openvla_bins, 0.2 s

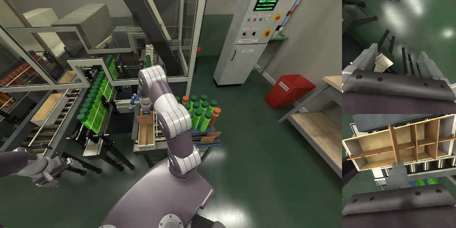R -172 18 837, -8 62 78, -10 -78 62, 2. L -483 285 536, 0 62 79, -71 56 -44, 94. Base. Head -45 52. Camera 907, 0 -62 -79

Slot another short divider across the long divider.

128 136 138 128 128 128 0 128 128 128 128 128 128 255 128 128 128 128 128
